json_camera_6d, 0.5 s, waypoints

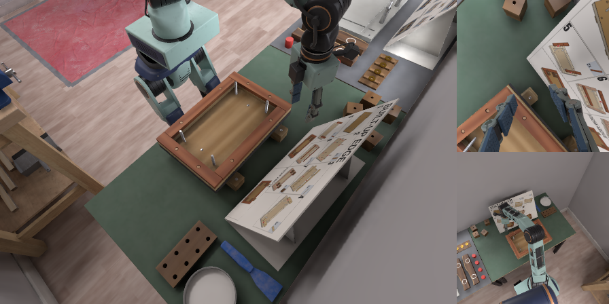R 204 -126 682, 12 45 88, 40 79 -46, 64. Base. Camera 706, -5 -49 -87
{"arm": {"position": [0.204, -0.126, 0.682], "rotation": [0.909, -0.408, 0.087, 0.400, 0.792, -0.461], "gripper": 0.064}, "base": [0.000, 0.000, 0.000]}

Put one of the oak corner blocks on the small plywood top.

{"arm": {"position": [0.375, -0.180, 0.727], "rotation": [0.973, -0.040, -0.227, -0.078, 0.871, -0.486], "gripper": 0.064}, "base": [0.000, 0.000, 0.000]}
